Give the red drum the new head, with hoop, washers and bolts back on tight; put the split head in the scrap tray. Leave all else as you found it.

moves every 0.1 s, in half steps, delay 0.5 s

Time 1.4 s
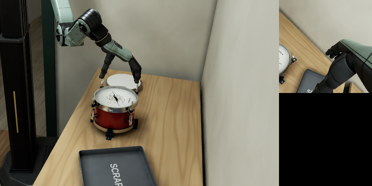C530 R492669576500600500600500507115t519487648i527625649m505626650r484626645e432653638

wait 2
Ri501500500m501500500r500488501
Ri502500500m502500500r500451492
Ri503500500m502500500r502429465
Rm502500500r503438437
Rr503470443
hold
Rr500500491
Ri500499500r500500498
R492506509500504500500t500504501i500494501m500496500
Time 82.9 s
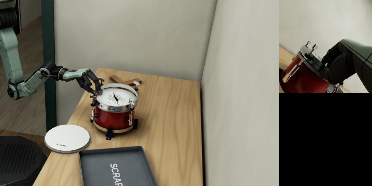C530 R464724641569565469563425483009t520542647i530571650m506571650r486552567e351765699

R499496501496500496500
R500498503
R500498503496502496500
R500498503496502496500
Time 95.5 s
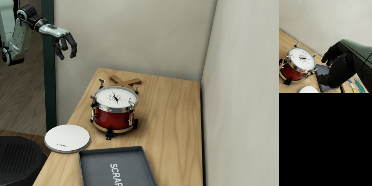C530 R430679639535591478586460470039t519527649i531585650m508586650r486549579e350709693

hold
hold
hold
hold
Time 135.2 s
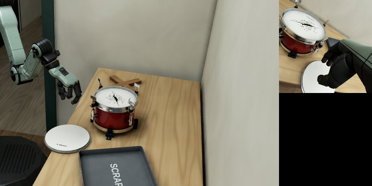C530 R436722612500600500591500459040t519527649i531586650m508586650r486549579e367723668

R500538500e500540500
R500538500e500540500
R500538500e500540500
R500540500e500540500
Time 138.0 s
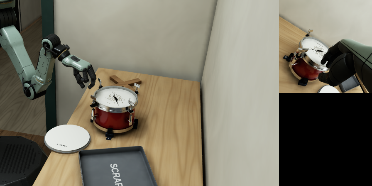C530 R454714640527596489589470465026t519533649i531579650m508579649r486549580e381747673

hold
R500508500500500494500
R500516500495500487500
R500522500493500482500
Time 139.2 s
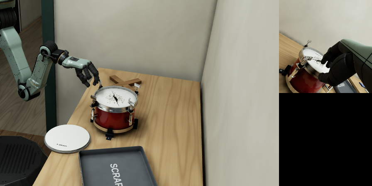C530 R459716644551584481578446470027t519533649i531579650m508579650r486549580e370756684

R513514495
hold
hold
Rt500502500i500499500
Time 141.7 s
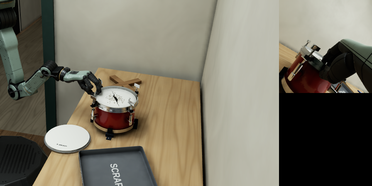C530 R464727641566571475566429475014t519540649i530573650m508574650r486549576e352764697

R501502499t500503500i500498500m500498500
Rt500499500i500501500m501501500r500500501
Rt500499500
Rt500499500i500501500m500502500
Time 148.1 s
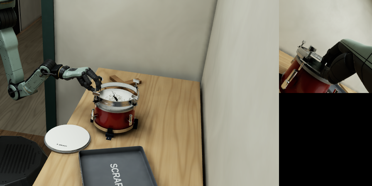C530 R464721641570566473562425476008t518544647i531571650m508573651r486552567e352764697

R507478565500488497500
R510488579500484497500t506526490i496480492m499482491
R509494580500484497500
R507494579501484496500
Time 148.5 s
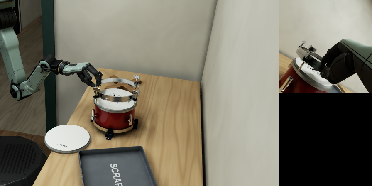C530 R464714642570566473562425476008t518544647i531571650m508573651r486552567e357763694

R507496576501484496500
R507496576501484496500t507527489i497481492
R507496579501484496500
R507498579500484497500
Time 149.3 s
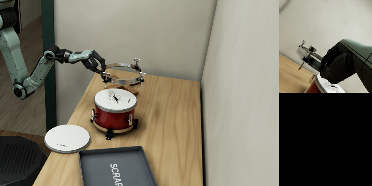C530 R468709672574567489566426488008t518544647i530570650m509572651r486552567e359763699

R506534569501486496500
R507544562501486496500
R506552555503488497500
R505556549503490497500
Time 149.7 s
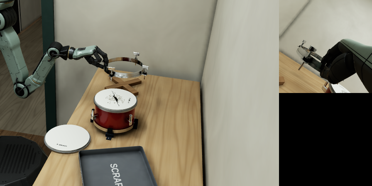C530 R470710689574567497567426495008t519544647i530570650m509572651r486552567e359763703

R505560547501490496500
R504562545501490496500
R502560544501492496500
R502550538501492496500
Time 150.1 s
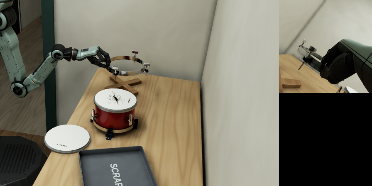C530 R472718705574568505568426502008t519544647i530570650m509572651r486552567e352765707

R502540532501494496500
R503534525501494496500
R502530521
R500524511
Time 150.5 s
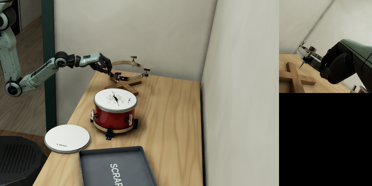C530 R474732716573568511568427506008t519544647i530570650m509572651r486552567e343766710

R499520504t508527490m498482490
R497512500503498497500
R497506500
hold
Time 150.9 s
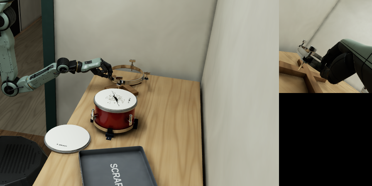C530 R475743723572568515567427510008t519544647i530570650m509572651r486552567e338767711

hold
hold
hold
hold
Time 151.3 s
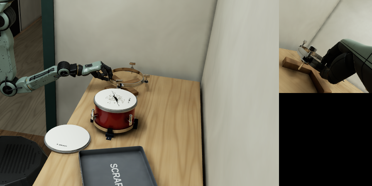C530 R475748725572568516567427510008t519543648i530571650m508571651r486552567e336767711

R499494501t505528489m500485491
hold
hold
hold
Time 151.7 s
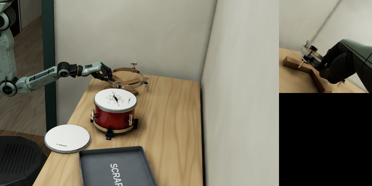C530 R475749725571568516567427510008t520543648i530571650m507570650r486552567e336767711

hold
hold
hold
hold
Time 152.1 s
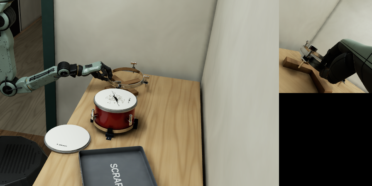C530 R475748725571568516567427510008t520543648i530570650m509570650r486552567e336767711

hold
hold
hold
hold
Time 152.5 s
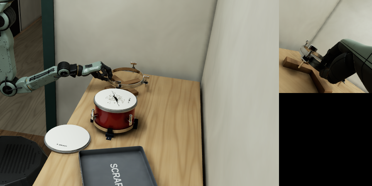C530 R475748725571568516567427510008t520543648i530570650m509570650r486552567e336767711

R499502499496494499500
R499510499492490500500
R499516499494492500500
R497520500
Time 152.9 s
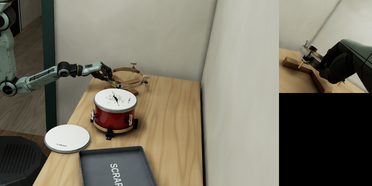C530 R475748725571568516567427510008t520543648i530570650m509570650r486552567e336767711

R497516500t504527489
R497512500
R499508501
R499506501
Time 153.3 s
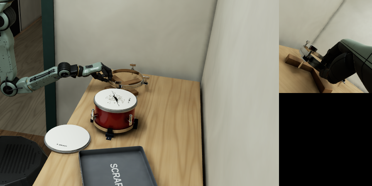C530 R475750725569570516568429516008t520543648i530570650m509570650r486552567e337767711

R500502500
R499500499
hold
R499498501
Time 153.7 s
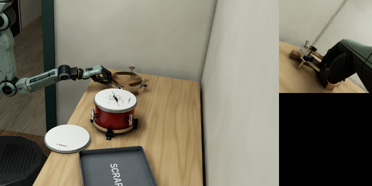C530 R475755725569571517569429517008t520543648i530570650m509570650r486552567e336767711

hold
hold
hold
R499500501500500500500t502518494i498487495m498490494
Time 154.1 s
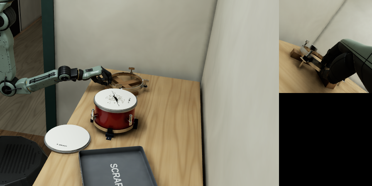C530 R475756725569571517569429517008t520544648i530571650m510570650r486552567e335767711

Rt501504499i500497499m499497499
Rt500499500i500501500m501500500
Rm501500500
Rt500499500i499500500m500500499
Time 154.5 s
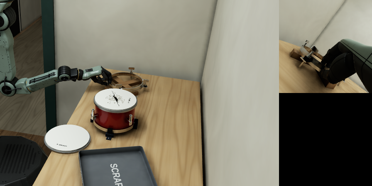C530 R475756725569571517569429517008t520544648i530570650m510570650r486552567e335767711

R500502500t500499500m500500499
Rt500496500i500503499m500503499
Rt500491500i500507499m499508499r500498504
Rt500490501i500507499m499508499r500499506
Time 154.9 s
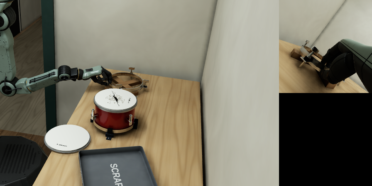C530 R475756725568571517569430517011t520542648i531573651m510572651r486552567e336767711

Rt500494501i500504500m498505500r500499506
Rt500499500m499500500r500499507
Rt500501500i500499500
Rr500498505
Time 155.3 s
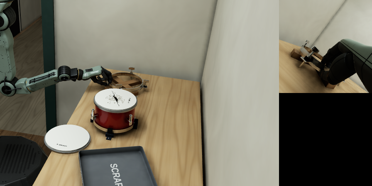C530 R474756725569571517569429517016t520540648i530575650m510575650r486552568e335767711

hold
hold
hold
hold
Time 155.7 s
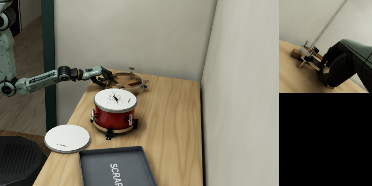C530 R474756725569571517569429517028t519532648i530580650m508580650r486550576e335767711

hold
R500502500
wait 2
R487484496
R471468489500502500500
R463460470501506499500
R462458450501510496500
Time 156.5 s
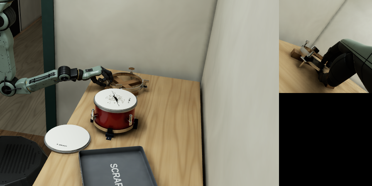C530 R475756725569571517569429517027t520533649i530579650m508580650r486548579e335767711

R472460434501516493500
R480466423501522493500
R483468417500522492500
R482468414500522492500
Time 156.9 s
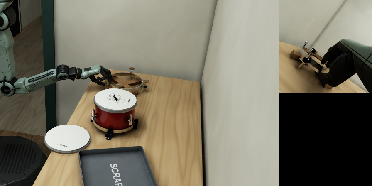C530 R472753724569570516569429516027t520533649i530579650m508580650r486548579e333767711

R482470414500524492500
R484470415500524492500
R484470415498524490500
R484470415497524492500
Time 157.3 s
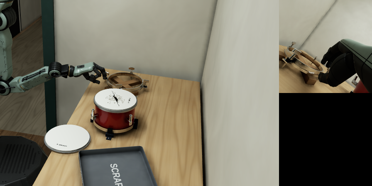C530 R465744710573567509567426507027t520533649i530579650m508580650r486548579e328767712

R484470415497524492500
R484470415497524492500
R485470414497524492500
R484470415497524492500
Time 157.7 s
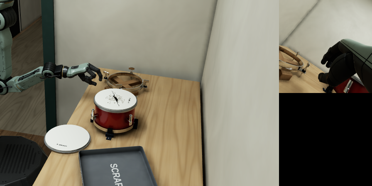C530 R461737691578562497562422496027t519533649i530579650m508580650r486548579e326767714

R485472423497522492500
R489474431497520492500
R492480442497516494500
R493486458497512497500
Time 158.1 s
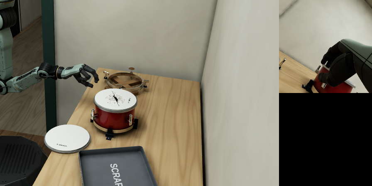C530 R458730672580557482556418488027t519533649i530579650m508580650r486548579e328767714

R495492476499508499500
hold
hold
hold
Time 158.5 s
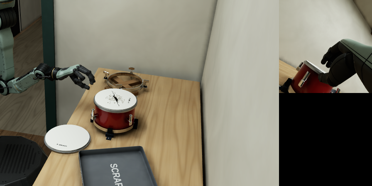C530 R454723654580551469548414481027t519533649i530579650m508580650r486548579e332767712

R513512495497500494500
R525524491494500489500
R536534485493500485500
R543536481491500483500
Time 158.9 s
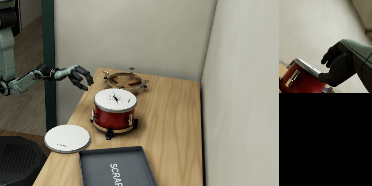C530 R453721648579550464545413479027t519533649i530579650m508580650r486548579e333767711

R532526484495500487500
R514510491
R511500494
R520498491
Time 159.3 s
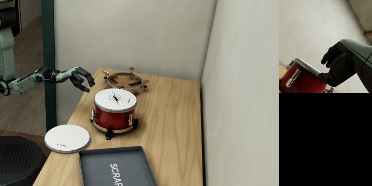C530 R456724647581546463542411481027t519533649i530579650m508580650r486548579e333767711

R520500491
R514502494
R506500497
hold
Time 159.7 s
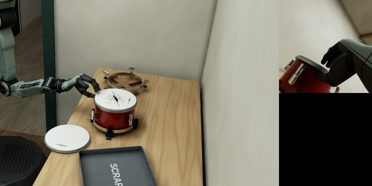C530 R463729644584537462534407484027t519533649i530579650m508580650r486548579e335767710

hold
R500504500
R499504501t500504500i500497500m500496500
R499504501t500505500i500496500
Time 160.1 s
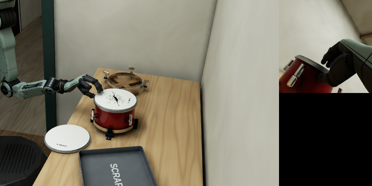C530 R466729642584538462534407484028t519532649i530579650m508580650r486548579e338767708

Rm500495500
Rt500505500i500496500m500495500
Rt500505500i500496500
Rt500506500i500496500m501500500
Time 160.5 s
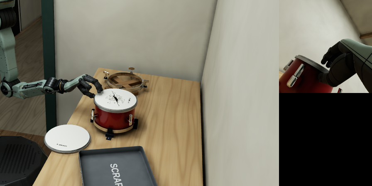C530 R466729642584538462534407484028t520533649i530579650m508580650r486548579e338767708

Rt500507499i500496500m500501500
Rt500508499i500501500
Rt500509499
hold
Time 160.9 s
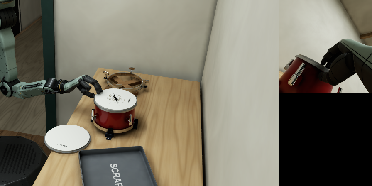C530 R466729643584538462534407484020t519536649i530575650m508574650r486548579e338767708

R503496500t500509499
R504490498t500510499
R506482500500500503500t501507498i500498499m500498499
R507474498503500508500t501512496i500496499m500496498r500500498
R507468496506500514500t502515495i499495499m500495498r500500496
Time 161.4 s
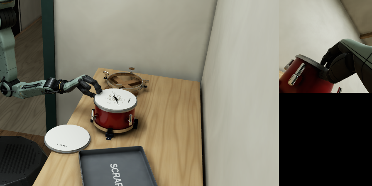C530 R466729643584538462534407484017t519539650i531575650m508575650r486548579e338767708

R508466494507502515500
R511468494506502514500r500500496
R513472493505500513500r500500497
R518478490503500508500r500500497
